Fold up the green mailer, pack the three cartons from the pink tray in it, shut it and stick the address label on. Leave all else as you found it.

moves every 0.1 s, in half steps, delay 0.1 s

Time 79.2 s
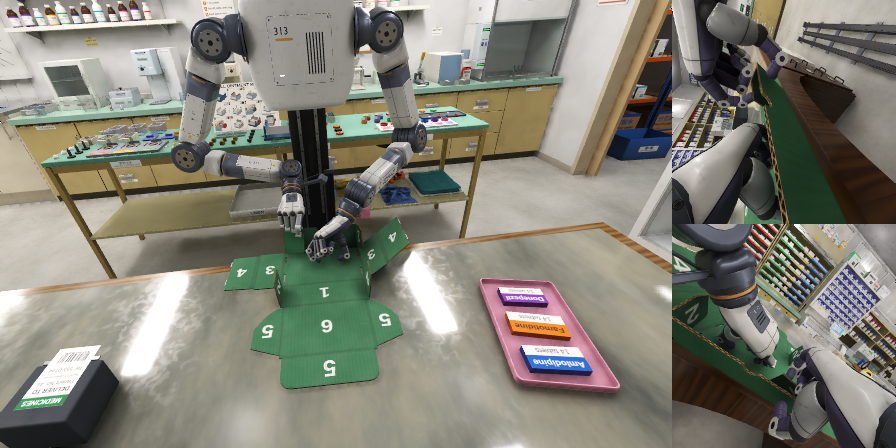C532 R468629442503591460506460409018t517524606i517570607m507545564r490541558l479541552e384576488 L490640423504584446599504514030t515484607i516422607m506456574r490460566l478461560e562580511

R503502503t500502500i500498500m500500499
Rt501503499i501497499m500500499
R503502500r500501499 Lt514505500
Rt500501500i500498500
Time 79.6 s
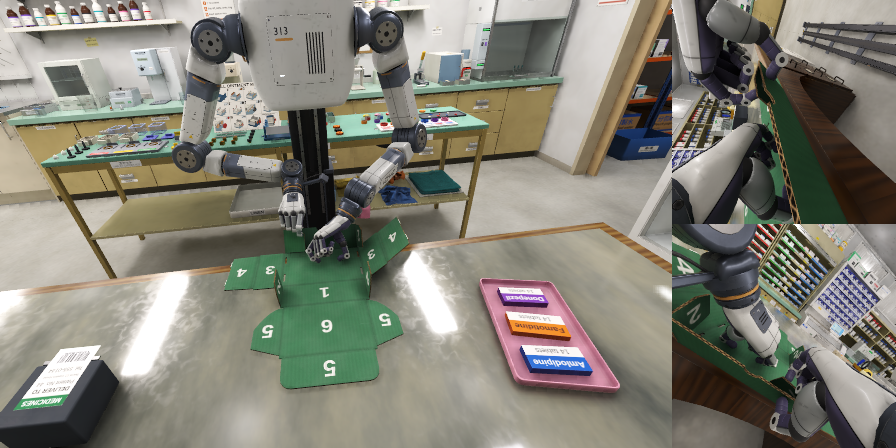C532 R469630443503591460506460409012t517529605i518566606m507545563r490543557l478541552e384576489 L490640423504584446599504514030t515484607i516422607m506456574r490460566l478461560e562580511

Rt500501501m500500501
R498498496t500501501i500498501r500500501
R498494496t500502500l500500501 Lt515505500
R497492494i500497500m500500501 Lt514505500
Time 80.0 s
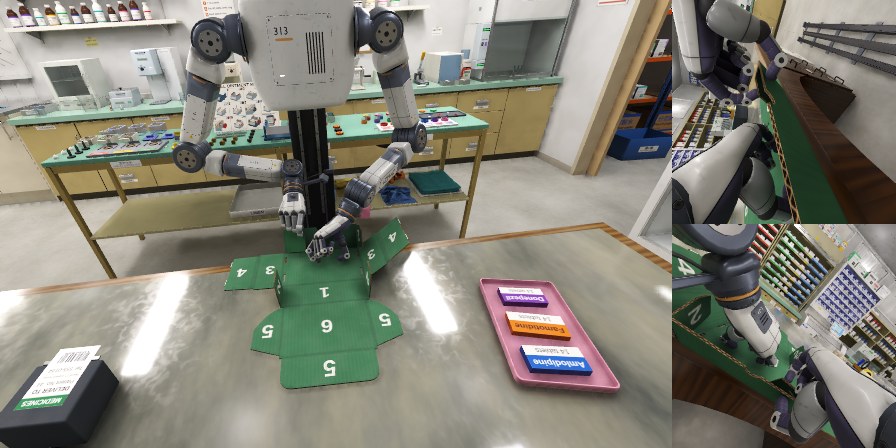C532 R469629443503591460506460409011t517529606i518565607m507545564r490543557l478541552e384576489 L490640423504584446599504514030t515484607i516422607m506456574r490460566l478461560e562580511

R497490494t500503499
R494480500i500497499 L503530508503500503500
R490470504e484492496
R489460509t501500500i500501500 Lt513505500
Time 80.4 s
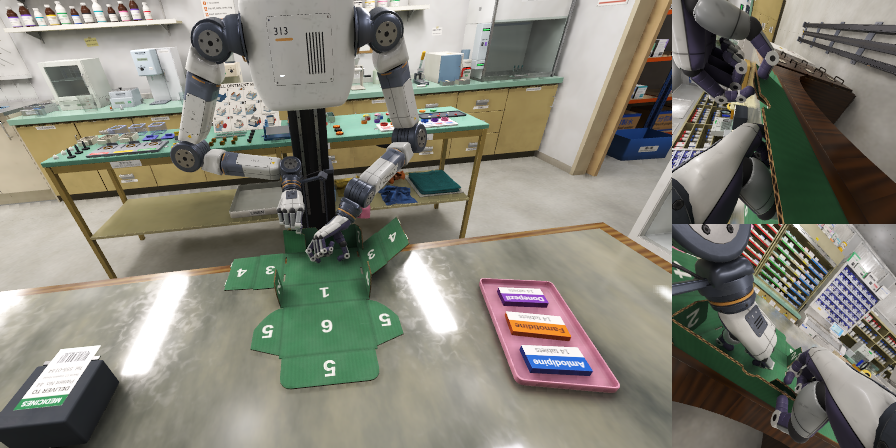C532 R468625443503592460506460409007t517531605i518562607m507545565r490543558l478541553e382575489 L490640423505584446599503514030t516484607i516422607m506456574r490460566l478461560e561580511

R485460507503498500500t500497501i500503501m500500501r500500501l500500501
R476468502507490498500t499494501i499506501m500499504r500498503
R463476490511482494500t499493501i499506501m500500506r500499503l501498505 Lt512505501
R450480480515474490500i499505500m500500506
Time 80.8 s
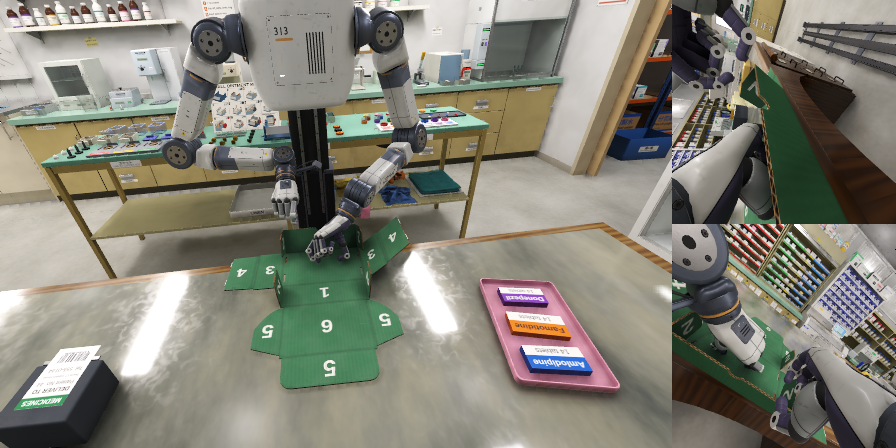C532 R463618444507593464511463408014t517526606i517567608m507544568r490541560l478541554e374570487 L490640423504584446599504514030t515484607i516422607m506456574r490460566l478461560e561580511

R443478479521470487500t499495500i499505500m500499505r500498504l500500503 Lt512506501
R439476477522468488500t500496500l500500502 Lt511505501
R441478477521468490500t500495500i500505500m500499502r500498503l500500502 Lt511505501
R444486480520466494500t500497500i500503500r500500502
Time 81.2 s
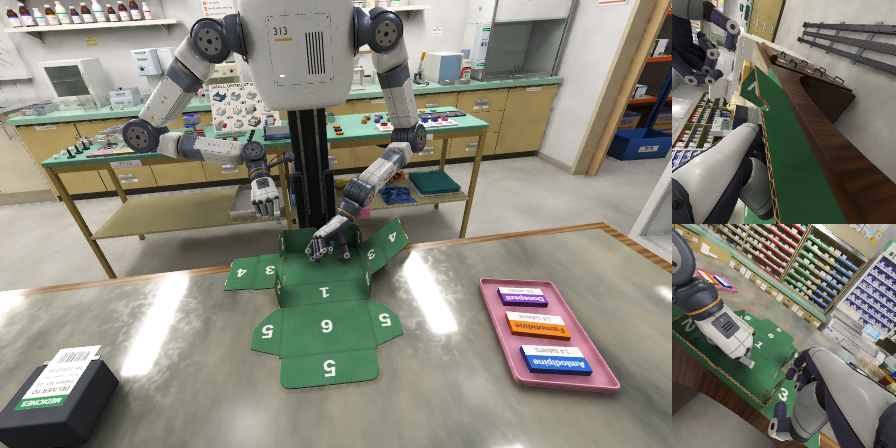C532 R452614441520596479528474408022t517521606i517573608m507543573r490539564l478540558e355551478 L490640423505584446599503514031t515485607i516422607m506456574r490460566l478461560e561580512

R449494484516464498500t500497500i500503500 L506530506
R452504490511464503500r500501501 Lt511505501
R456514494507462507500t499498500i499502500r500501501
R457520495503462511500 Lt511504501
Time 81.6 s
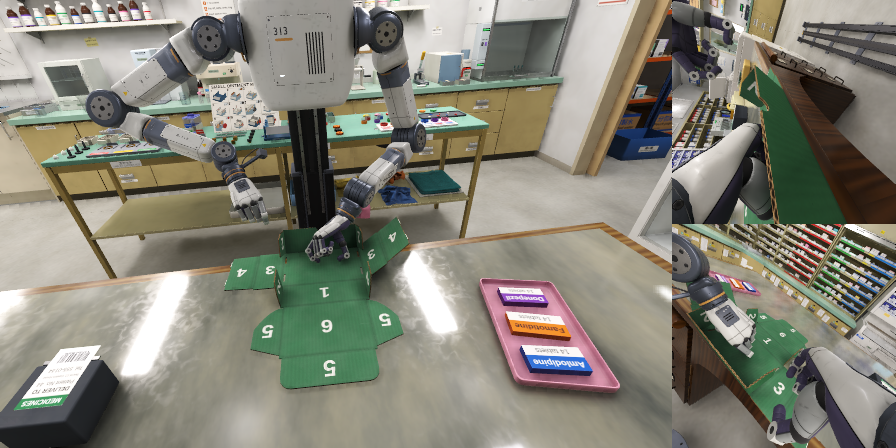C532 R442614440523597493550482415026t516518606i516576608m507543574r490540565l478540559e345534473 L490640423505584446599503514031t514485607i516422607m506456574r490460566l478461560e561580512

R460524495502460513500t500498500i500502500
R460524495500462514500
R462526497502462513500t500498501i500502500
R463532495502462510500
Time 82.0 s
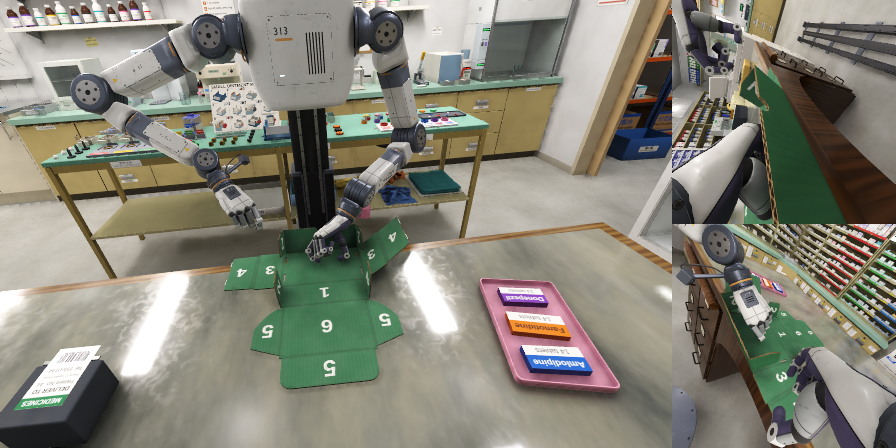C532 R434619440515599498572488432029t516516607i516578608m507543574r490540566l478540559e343526471 L490640423505584446599503514031t514485607i516422607m506456574r490460566l478461560e561580512

R470538491503464503500 Lt511504501
R480550483503470491500
R490562476504474479500
R494570475505480472500
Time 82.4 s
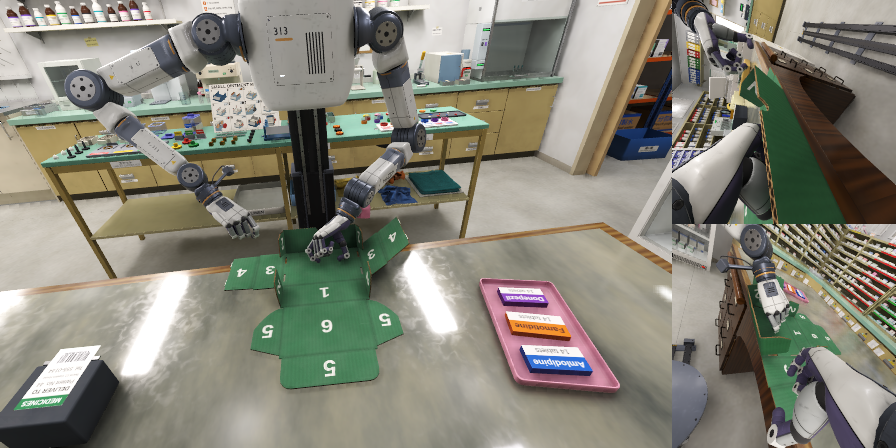C532 R429628438519598503585485449030t516515607i516578608m507543574r490540566l478540559e344528468 L490640423505584446599503514030t514484607i516422607m506456574r490460566l478461560e561580512

R497568477506486467500
R495556485505500466500
R496542490505512466500
R494532494505520469500
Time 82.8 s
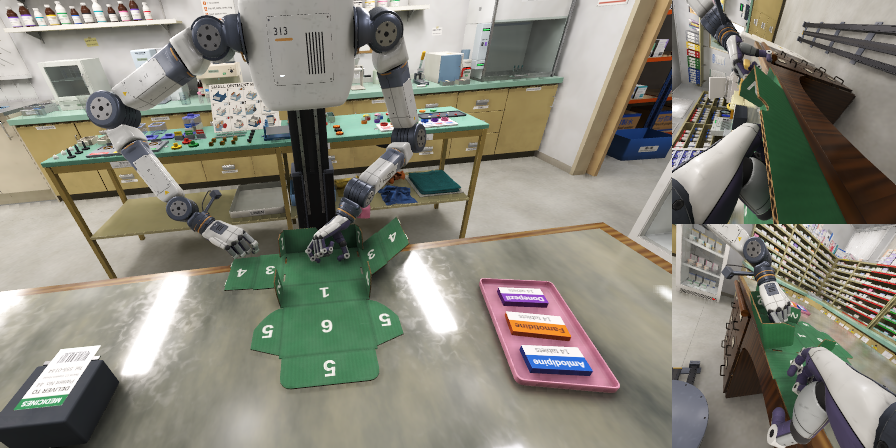C532 R429639435540591506581468450030t516515607i516578608m507543574r490540566l478540559e349542474 L490640423505584446599503514030t514484607i516422607m506456574r490460566l478461560e561580512

R496526493505518474500e522548543
R497516494503512486500e515530528
hold
hold
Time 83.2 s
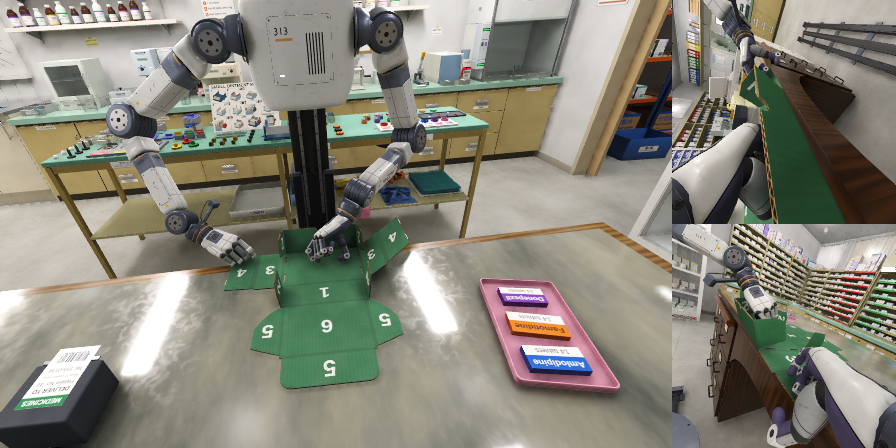C532 R429642434552586504571460443030t516515607i516578608m507543574r490540566l478540559e352548480 L490640423505584446599503514030t514484607i516422607m506456574r490460566l478461560e561580512

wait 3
R501502496
R503502494
hold
hold
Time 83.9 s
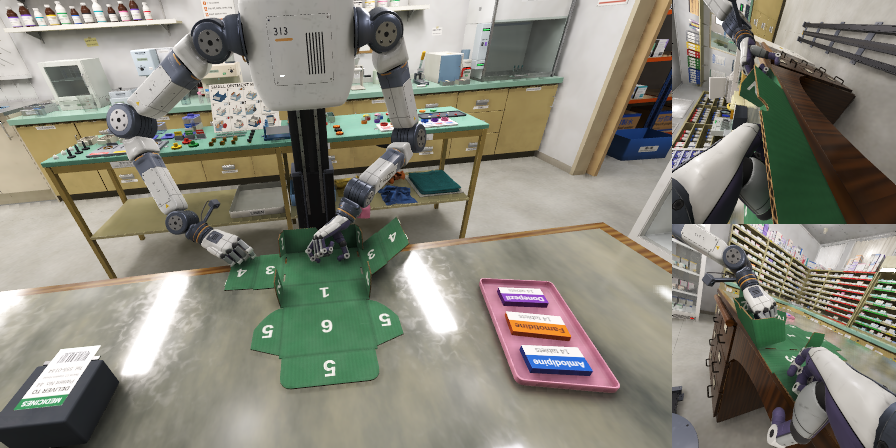C532 R429642434551586504572460443030t516515607i516578608m507543574r490540566l478540559e352548480 L490640423505584446599503514030t514484607i516422607m506456574r490460566l478461560e561580512

Lt510504502
hold
R501502496
R501502487
R504502476
R506504464500498500500
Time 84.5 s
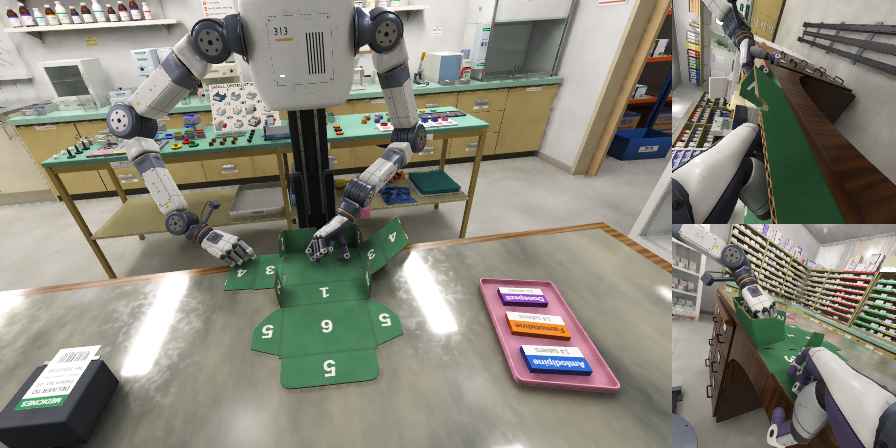C532 R429642432551586504572460443030t516515607i516578608m507543574r490540566l478540559e353548479 L490640423505584446599503514030t514484607i516422607m506456574r490460566l478461560e561580512

R509502459 Lt511505502
R508496463
R506484470
R508470477
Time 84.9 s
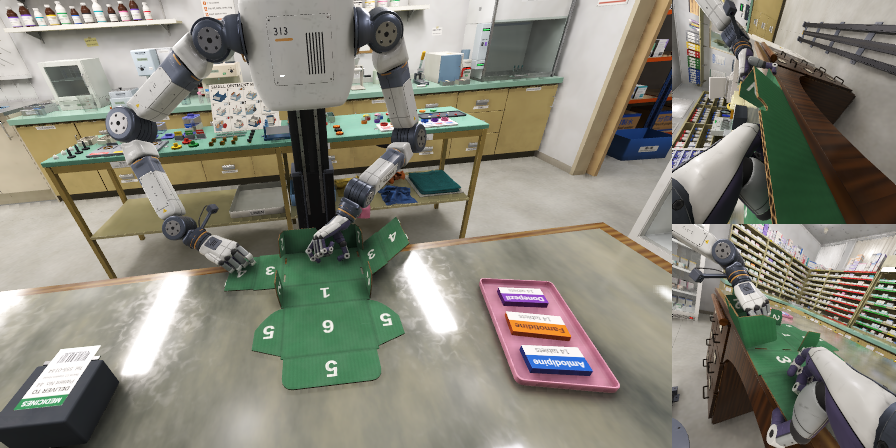C532 R430641426551586504572460443031t516515608i516578608m507543574r490540566l478540559e354549475 L490640423505584446599503514030t513484607i516422607m506456574r490460566l478461560e561580512

R512456476t499501499
R522434474t498502499
R533416477 Lt512504502
R549404486t499502499 Lt513504502
